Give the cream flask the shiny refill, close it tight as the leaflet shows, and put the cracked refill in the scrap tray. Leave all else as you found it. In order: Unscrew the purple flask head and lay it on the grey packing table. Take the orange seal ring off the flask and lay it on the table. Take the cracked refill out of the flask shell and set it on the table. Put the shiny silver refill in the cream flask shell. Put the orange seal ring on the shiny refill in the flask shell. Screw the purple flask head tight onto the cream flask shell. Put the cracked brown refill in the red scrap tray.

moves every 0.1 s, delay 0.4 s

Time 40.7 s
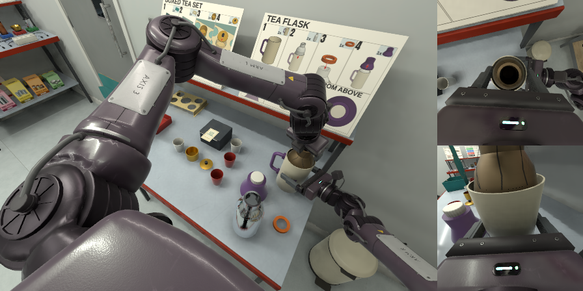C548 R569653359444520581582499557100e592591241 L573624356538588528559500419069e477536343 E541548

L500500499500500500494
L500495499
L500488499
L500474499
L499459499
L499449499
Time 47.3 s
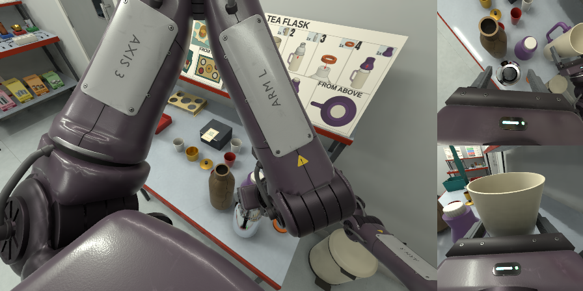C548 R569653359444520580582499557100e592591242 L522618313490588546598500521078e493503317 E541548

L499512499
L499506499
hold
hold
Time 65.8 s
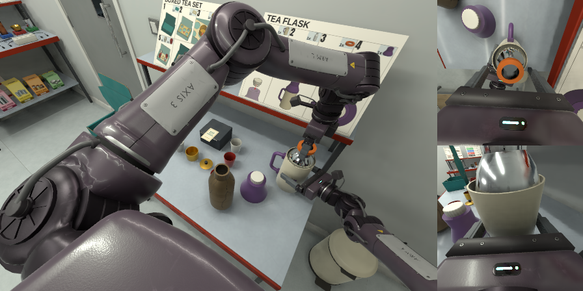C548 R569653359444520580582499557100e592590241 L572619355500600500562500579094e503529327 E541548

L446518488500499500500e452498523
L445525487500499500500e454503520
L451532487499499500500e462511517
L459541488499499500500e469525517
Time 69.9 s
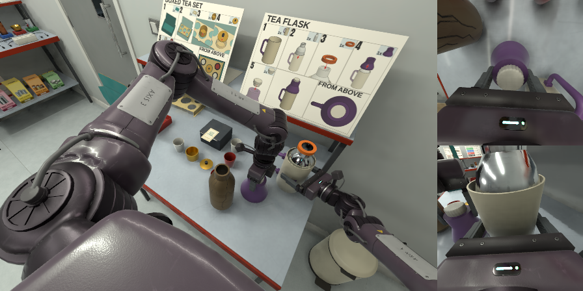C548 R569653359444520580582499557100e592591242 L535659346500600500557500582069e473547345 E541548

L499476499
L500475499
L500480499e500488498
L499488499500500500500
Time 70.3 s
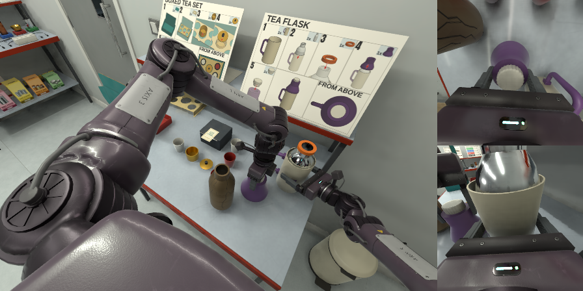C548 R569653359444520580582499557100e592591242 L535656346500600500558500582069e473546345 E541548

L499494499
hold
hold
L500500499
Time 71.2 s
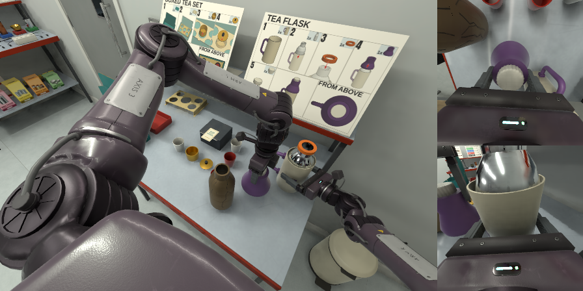C548 R569652359444520580582499557100e592590241 L535646346500600500557500582069e470540345 E541548

L500499499
hold
L500497499
L500490499500496500500
L499480499500491500500
L499464499500484500500
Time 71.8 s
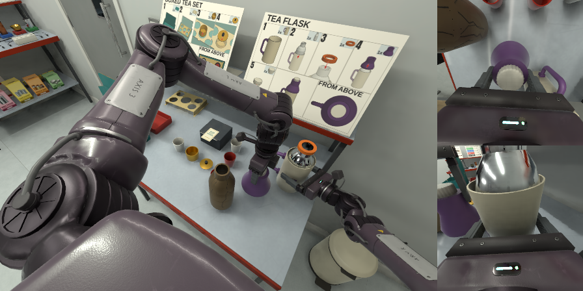C548 R569652359444520580582499557100e592590241 L535646346500600500558500582069e470540345 E541548

L500449498500478500500
L501441499500474500500e494474494
L504440499499472500500e500464489
L513441502499470500500e512462485
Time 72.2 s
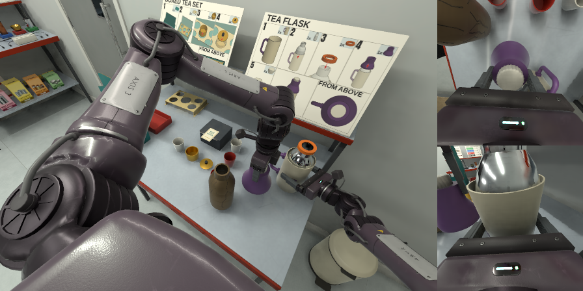C548 R569652359444520580582499557100e592590241 L535640346500600500549500587069e468538345 E541548

L524446505500468501500e525464481
L537455508500468501500e540469477
L547464511500469500500e551481477
L553473513500471500500e560491473
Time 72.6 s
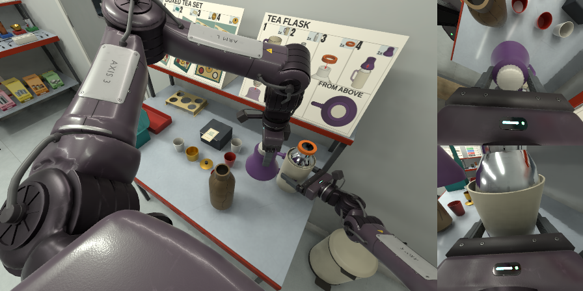C548 R570653359444520580582499557100e592591242 L537614347501600500510500600069e464527342 E541548

L554483513500471500500e565500468
L546502511501470499500e556514476
L532522508501471499500e541528489
L515536505501482499500
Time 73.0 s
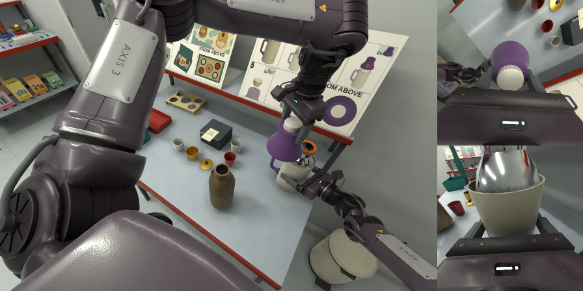C548 R569653359444520580582499557100e592591242 L554596351500600500462500592069e479514333 E541548

L502540502
L497531500
L497518499
L498507499
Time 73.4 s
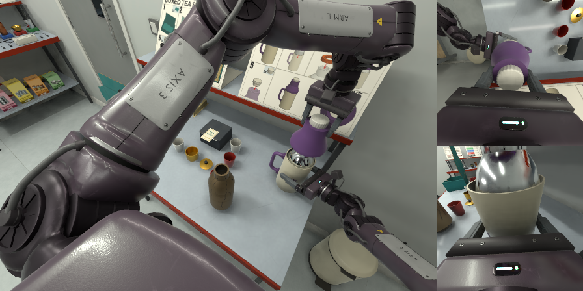C548 R569653359444520580582499557100e591590242 L572600356500600500427500568069e501518323 E541548

hold
L499500499
hold
hold
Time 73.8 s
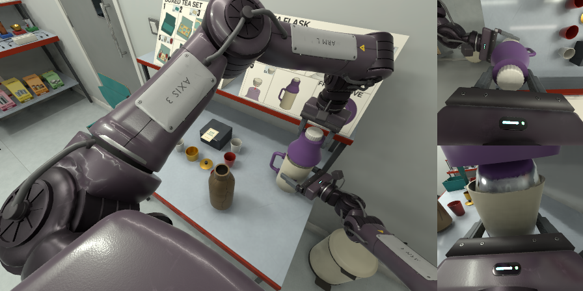C548 R569653359444520580582499557100e592590241 L572611356501600501426500567069e503526326 E541548

L498502499
L497506499
L497512500
L498515500500503500500
L499510499500516500500
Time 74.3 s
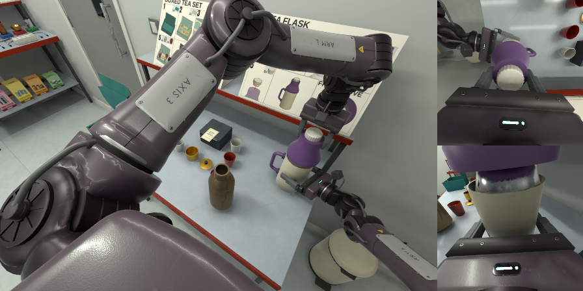C548 R569653359444520580582499557100e592590242 L572612356501600501426500567069e503526327 E541548

L499503498500532500500
L499501498500544500500e505504498
L499501498500550500500
L499501499500551500500e504503498
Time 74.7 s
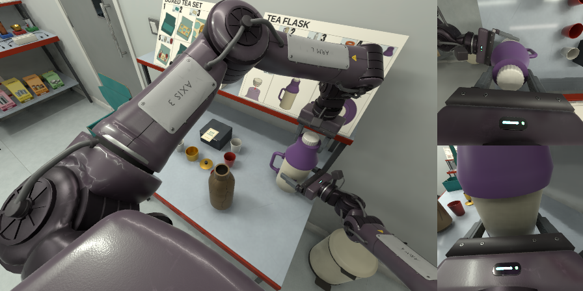C548 R569653359444520580582499557100e592590241 L572617356500600500429500571069e503529328 E541548

L499501498500552500500e504505499
L499501498500552500500e504505499
L499501499500552500500e503505499
L499501499501552500500
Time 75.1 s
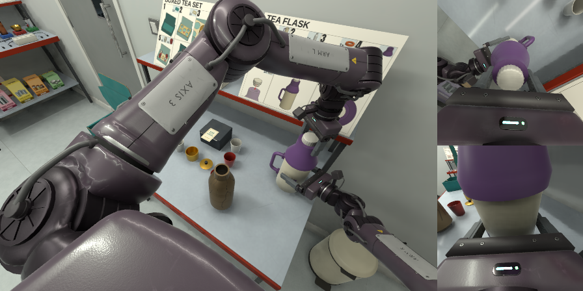C548 R569653359444520580582499557100e592590242 L572617356501600500490500600069e503528327 E541548

L498501499501552500500e503503499
L499501499501552500500e503505500
L499501499501552500500e503505500
L498501499501553500500
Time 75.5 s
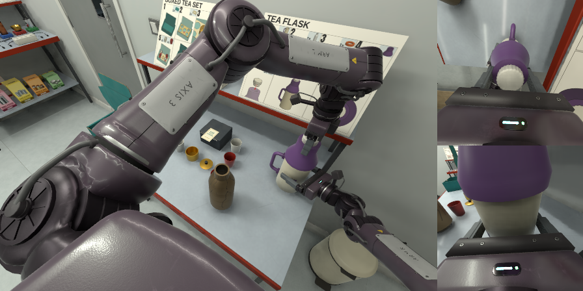C548 R569653359444520580582500557100e592591242 L572617355500600500565500576069e503528327 E541548

L498501499501552500500e502504500
L499501499501552500500
L499501499500552500500e502502499
L499501499500553500500e502505500
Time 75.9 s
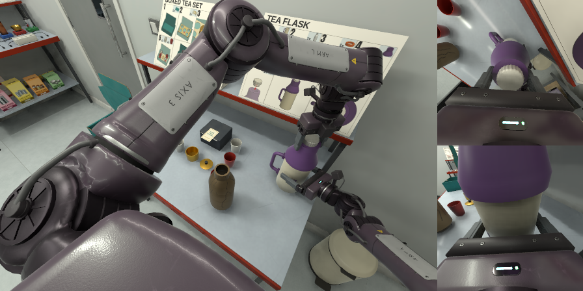C548 R569653359444520581582500557100e592591242 L572618355500600500600500506069e503528328 E541548

L499501500500553500500e502505500
L499501499500552500500e503504499
L499501499500552500500e503502498
L499501499500552500500e503504499
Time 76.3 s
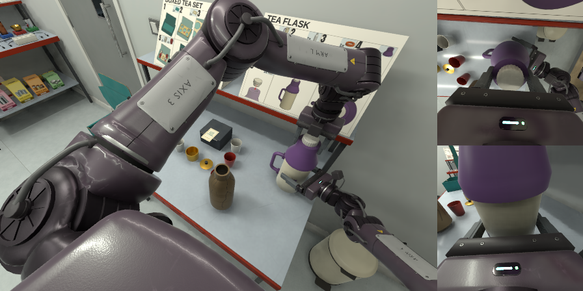C548 R569653359444520581582500557100e592591242 L571618355500600500573500432069e502528328 E541548

L499501499501552500500e504504499
L499501499501552500500e504504499
L500501500500552500500e504504498
L500501500500550500500
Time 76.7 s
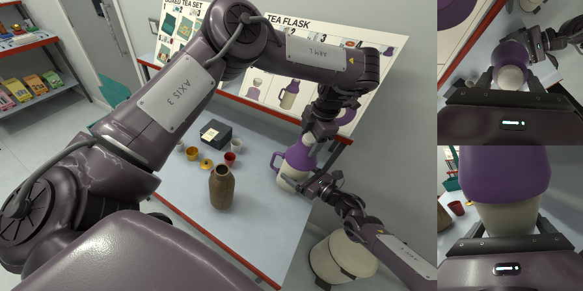C548 R569653359444520581582499557100e592590242 L571618356500600500501500400069e502528328 E541548

L500501499501546500500
L499501499501535500500
L499501499501523500500
L499501499500511499500
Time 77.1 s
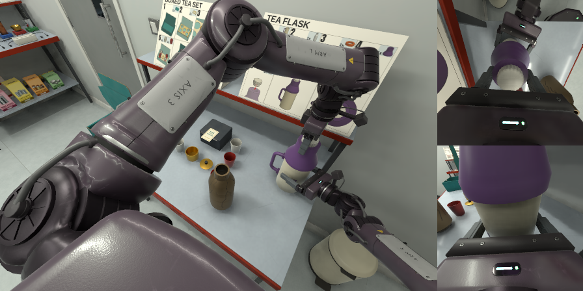C548 R569653359444520581582499557100e592590242 L571618356500600500429500429069e502528328 E541548

L499501499500503499500
hold
hold
L499501498500500500515
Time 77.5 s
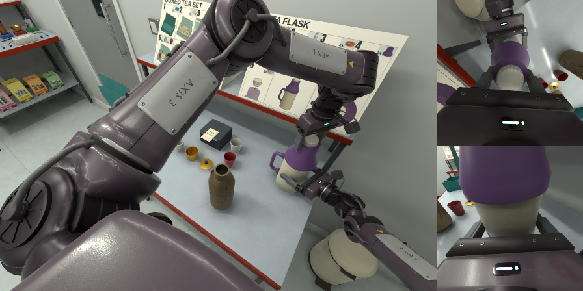C548 R569653359444520581582499557100e592590242 L571618356500600500405500469069e503525326 E541548

hold
hold
hold
L499499500
hold
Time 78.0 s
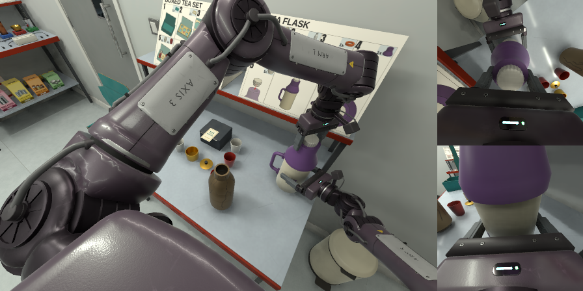C548 R569653359444520581582499557100e592590242 L571618356500600500405500470069e503525326 E541548

L499499500501495499500
L499499499501487499500
L499500499500476500500
L499500499499463500500
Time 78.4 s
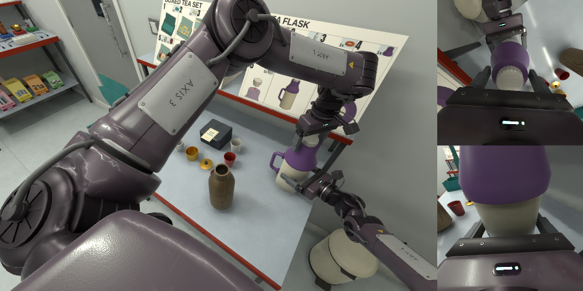C548 R569653359444520580582499557100e592590242 L571618356500600500405500470084e503525326 E541548

L499500499499453500500
L499499499500449500500
L499499498500448500500
L499499499500447500500
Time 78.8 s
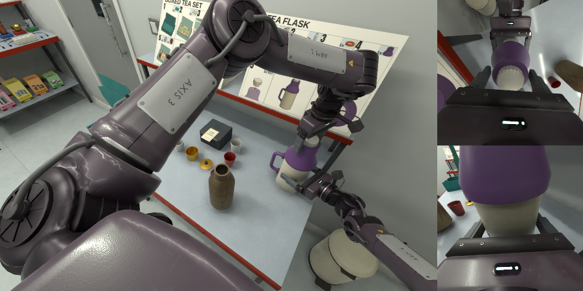C548 R569653359444520580582499557100e592590242 L572618356501600500417501445084e502526327 E541548

L498500499500447500500e504509500
L498500498500447500500e505504498
L499499498500447500500e505503497
L500499498500447500500
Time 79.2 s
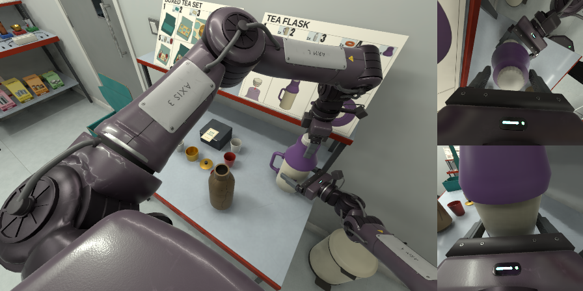C548 R569653359444520580582499557100e592590241 L572618356501600500481500402084e502531329 E541548

L499500499500448500500e506504497
L499500499500448500500e503500497
L499499499500447499500e504501498
L499499499500447499500e505503498
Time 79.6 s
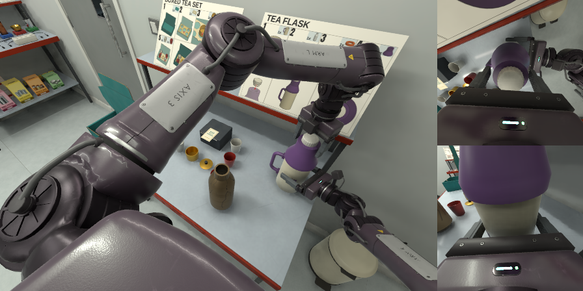C548 R569652359444520580582499557100e592590242 L572618356500600500559500419084e502533330 E541548

L499499499500447500500e505503497
L499500498500447500500e505502497
L499500498500447500500e504502497
L498499499499447500500e505503497
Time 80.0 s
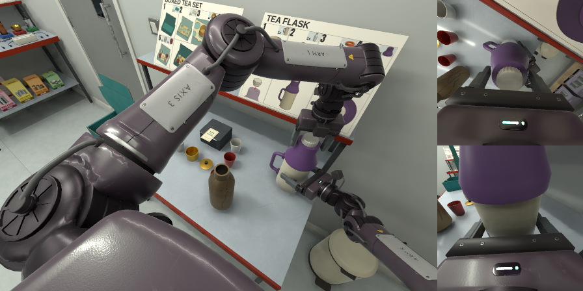C548 R569653359444520580582499557100e592590242 L572618356501600500599499487084e502533330 E541548

L499499499499447500500e504503497
L499500499500447500500e504502497
L499500498500448500500e504502497
L499499498500450500500e505503497
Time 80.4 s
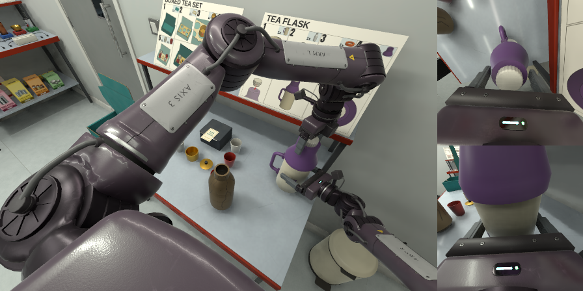C548 R569653359444520580582499557100e592590242 L572618356500600500577499564084e502533330 E541548

L499499499500458500500
L499499499500471500500e504501497
L498500499500484500500
L498500499500494500500
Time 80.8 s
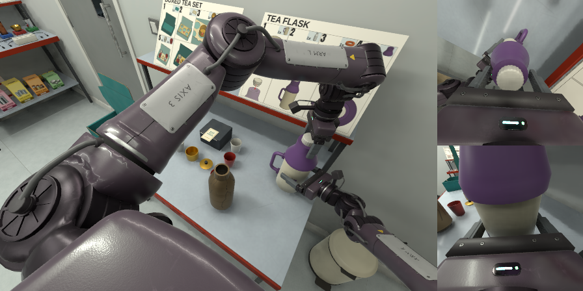C548 R569652359444520580582499557100e592590242 L572618356500600500507500600084e502533329 E541548

L498500499
hold
hold
hold
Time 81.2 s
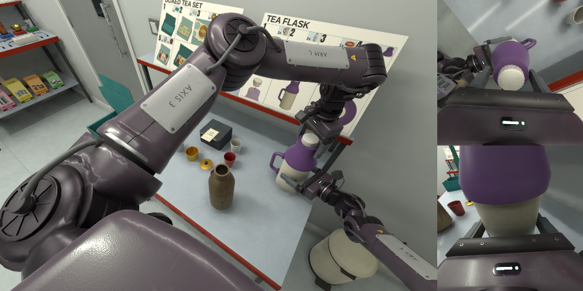C548 R569653359444520580582499557100e592590242 L572618355500600501469500595084e503533329 E541548

hold
L498499499
L497499499
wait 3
L499500499500500500460
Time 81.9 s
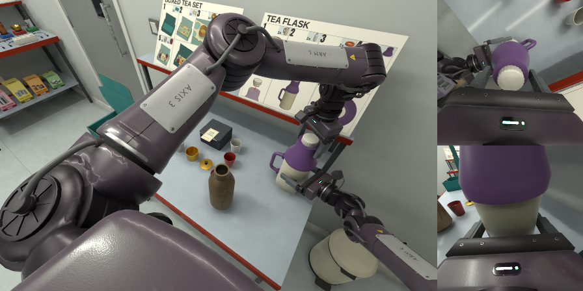C548 R569653359444520580582499557100e592590242 L572618356500600500469500595084e502533329 E541548

L499500499500500500460
L499500499500500500460
hold
L498499499500500500460
L498499498500500500490
L498499498500504500490
L498499499500511500490
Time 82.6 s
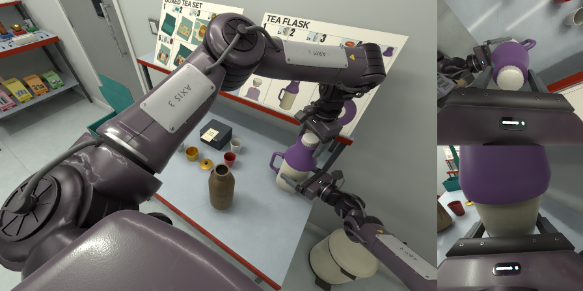C548 R569653359444520580582499557100e592590242 L572618356500600500469500595070e502533329 E541548

L499499499500523500500
L499500498500537500500
L498500499500546500500e504491493
L498500499500550500500
